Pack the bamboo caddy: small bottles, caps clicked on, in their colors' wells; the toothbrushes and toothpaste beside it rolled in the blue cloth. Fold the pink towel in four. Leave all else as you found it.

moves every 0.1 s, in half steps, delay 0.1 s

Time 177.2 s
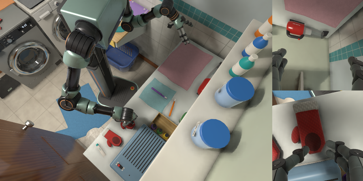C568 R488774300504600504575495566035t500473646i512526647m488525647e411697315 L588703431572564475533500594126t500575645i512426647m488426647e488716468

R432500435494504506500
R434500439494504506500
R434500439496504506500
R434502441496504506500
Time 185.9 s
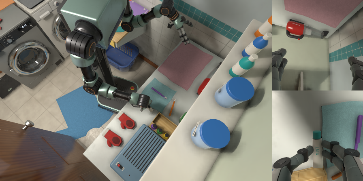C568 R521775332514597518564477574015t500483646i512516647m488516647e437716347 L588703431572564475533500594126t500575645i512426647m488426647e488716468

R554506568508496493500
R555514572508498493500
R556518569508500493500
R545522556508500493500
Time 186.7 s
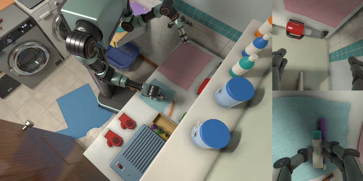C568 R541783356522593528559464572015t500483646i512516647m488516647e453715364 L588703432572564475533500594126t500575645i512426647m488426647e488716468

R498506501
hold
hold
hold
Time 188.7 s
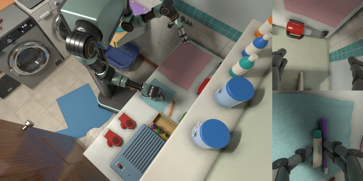C568 R541786356522593528559464572024t500479645i512520646m488520647e454715364 L588703432572564475533500594126t500575645i512426647m488426647e488716468

R486454486495510504500
R489458487496518506500
R498472488496524506500
R509482484496528506500
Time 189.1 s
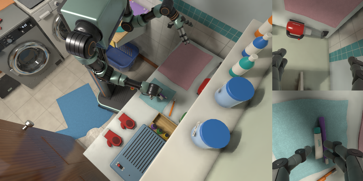C568 R539778353522595523567468567024t500479645i512520646m488520647e451715365 L588703432572564475533500594126t500575645i512426647m488426647e488716468

R516486479496532506500
R525488474496534506500
R529490473498532505500
R532492470498532505500
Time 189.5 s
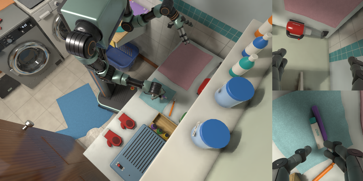C568 R544776348523596515582473550024t500479645i512520646m488520647e454715366 L588703432572564475533500594126t500575645i512426647m488426647e488716468

R534494469496532506500
R534496469496534506500
R531496474498532505500
R529496475498532505500
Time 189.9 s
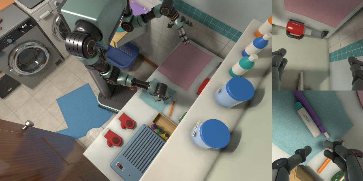C568 R551775342521597507593478529024t500479645i512520646m488520647e462714362 L588703432572564475533500594126t500575645i512426647m488426647e488716468

R527500475499532504500
R526502478501534504500
R526504478501534504500
R526506478501534504500
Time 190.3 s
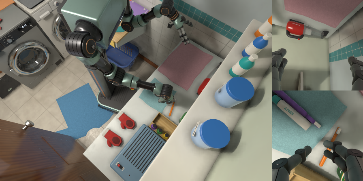C568 R558776337519598503598481504024t500479645i512520646m488520647e470711359 L588703432572564475533500594126t500575645i512426647m488426647e488716468

R524508479501532504500
R524510479501532504500
R525512481503532503500
R523512481503530503500
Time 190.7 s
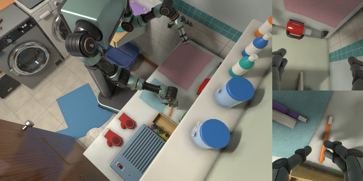C568 R564778332515599500597485480024t500479645i512520646m488520647e478708354 L588703432572564475533500594126t500575645i512426647m488426647e488716468

R519510483501526504500
R514508486501520502500
R508506493501514502500
R503502497
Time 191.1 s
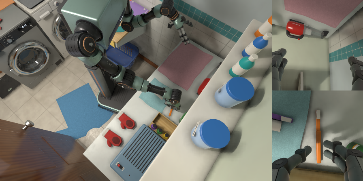C568 R568781328513599499592488463024t500479645i512520646m488520647e485704350 L588703432572564475533500594126t500575645i512426647m488426647e488716468

R500498500500502500500
hold
hold
R498504501
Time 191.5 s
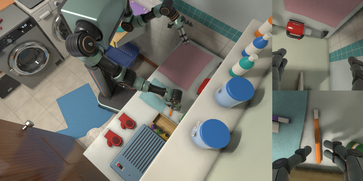C568 R568781328512599498591488461024t500479645i512520646m488520647e487702349 L588703432572564475533500594126t500575645i512426647m488426647e488716468

R500512500
R501520497
R503522497
R502518499
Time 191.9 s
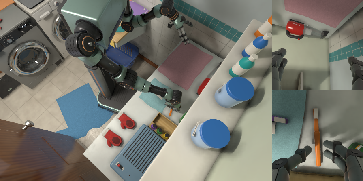C568 R569785328512599498591488461024t500479645i512520646m488520647e488701349 L588703432572564475533500594126t500575645i512426647m488426647e488716468

R500510500
R498504501
hold
hold
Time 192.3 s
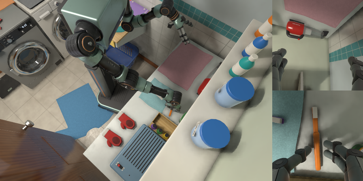C568 R569787328512599498591488461024t500479645i512520646m488520647e490700348 L588703432572564475533500594126t500575645i512426647m488426647e488716468

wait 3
R498500501499502498500
R498504501
R498506501
R498506501
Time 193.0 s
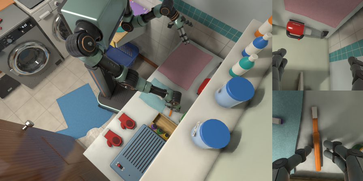C568 R569788328513599498591487460024t500479645i512520646m488520647e490700348 L588703432572564475533500594126t500575645i512426647m488426647e488716468

hold
R498498501
hold
R497498499
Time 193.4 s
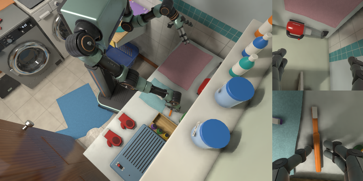C568 R570788328513599498591487460024t500479645i512520646m488520647e491699347 L588703432572564475533500594126t500575645i512426647m488426647e488716468

hold
hold
R496498501
R496498501t500505500i500495500m500494500
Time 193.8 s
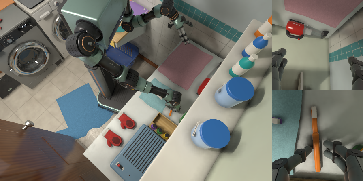C568 R570788327513599498591487460024t500479645i512520646m488520647e491699347 L588703432572564475533500594126t500575645i512426647m488426647e488716468

hold
hold
Rt500505500i500495500m500494500
Rt500504500i500495500m500494500
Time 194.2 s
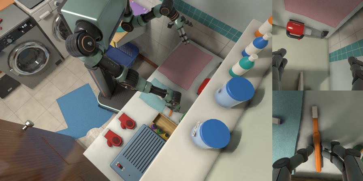C568 R569788328513599498591487460015t500483645i512516646m488515647e490700348 L588703432572564475533500594126t500575645i512426647m488426647e488716468

Rt500504500m500494500
Rt500499500i500498500m500499499
Rt500504498i500498499m500496498
Rt500509497i500495498m500493497
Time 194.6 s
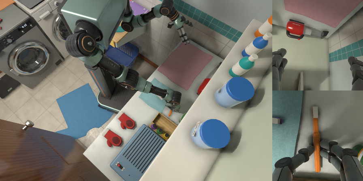C568 R569788327513599498591487460011t500484646i512513647m488512648e490700348 L588703432572564475533500594126t500575645i512426647m488426647e488716468

Rt500513495i500493497m500491496
Ri500493497
Ri500492497m500490497
hold
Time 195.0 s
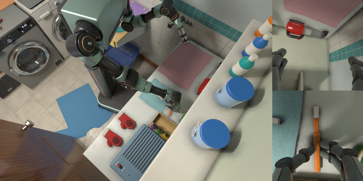C568 R569788328513599498591487460009t500486645i512513646m488512647e490700348 L588703432572564475533500594126t500575645i512426647m488426647e488716468

hold
R496474501
R493452505
R490454508500492500500
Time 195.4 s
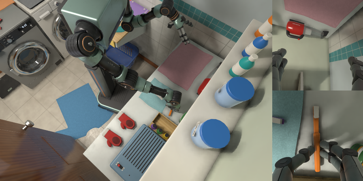C568 R569785328513599498591487460009t500486645i512513646m488512647e489700348 L588704432572564475533500594126t500575645i512426647m488426647e488716468

R484468510500482500500
R481478511501476497500
R479484512501472497500
R477488512499470496500
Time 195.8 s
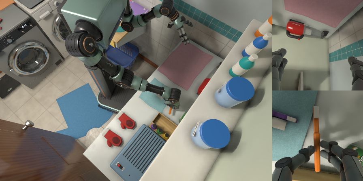C568 R566779330514599500595486473009t500486645i512513646m488512647e483705351 L588703432572564475533500594126t500575645i512426647m488426647e488716468

R474490516499470496500
R471492519501470497500
R473492518501470497500
R473494518499470498500
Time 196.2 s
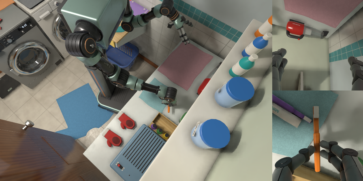C568 R561777334516599504599484496009t500486645i512513646m488512647e476709354 L588703432572564475533500594126t500575645i512426647m488426647e488716468

R471496519499472498500
R473496518499470496500
R474496518501470496500
R474498518501470497500
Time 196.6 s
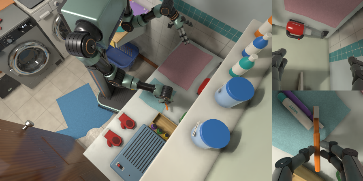C568 R555776337518598507597482518009t500486645i512513646m488512647e470711357 L588703432572564475533500594126t500575645i512426647m488426647e488716468

R476500517501470497500
R476500517503470497500
R476500517503470497500
R478502516503470497500
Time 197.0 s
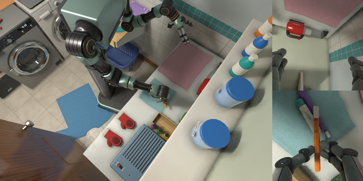C568 R551776341518598512590479538009t500486645i512513646m488512647e465713359 L588703432572564475533500594126t500575645i512426647m488426647e488716468

R479504518503470497500
R476506517503470497500
R478506516502470495500
R480510516502470495500
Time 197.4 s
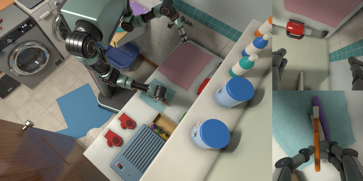C568 R546777345517597518579476557009t500486645i512513646m488512647e461714359 L588703432572564475533500594126t500575645i512426647m488426647e488716468

R480512516503470497500
R483512512501474497500
R485514512501480497500
R491522512502488499500
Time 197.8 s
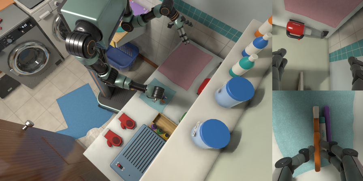C568 R543780348515596523564473572009t500486645i512513646m488512647e459715360 L588703432572564475533500594126t500575645i512426647m488426647e488716468

R495528510500496500500
R498520505
hold
hold
